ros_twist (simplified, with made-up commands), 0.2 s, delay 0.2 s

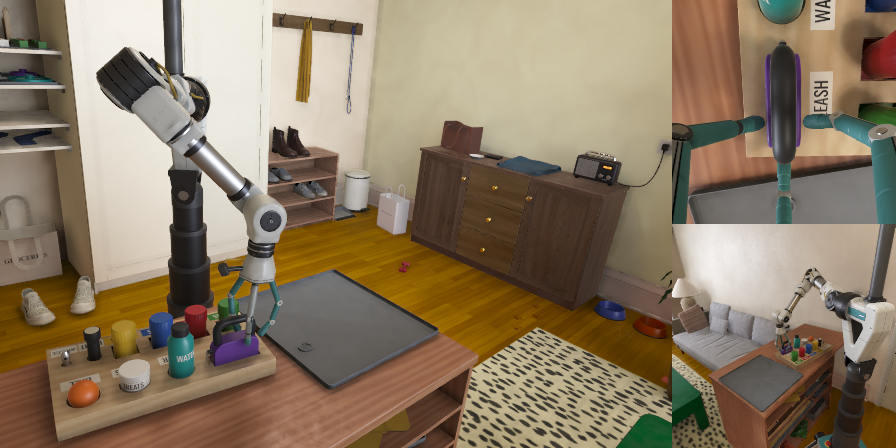R 237 -607 91, -10 -4 -99, 9 99 -5, 46, tips 0 -31 199, 27 15 199, -23 13 199. Base. Camera 278 -1588 738, 13 93 -35, 99 -11 8

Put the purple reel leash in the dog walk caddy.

twist: {linear: {x: -0.004, y: -0.001, z: 0.182}, angular: {x: 0.00, y: 0.00, z: 0.00}}
gripper: {position: 0.066}
thumb: {thumb_x: 0.000, thumb_y: -0.035, thumb_z: 0.000}
index: {index_x: 0.033, index_y: 0.019, index_z: 0.000}
middle: {middle_x: -0.041, middle_y: 0.020, middle_z: 0.000}
cmd_vel: {linear: {x: 0.000, y: 0.000}, angular: {z: 0.00}}
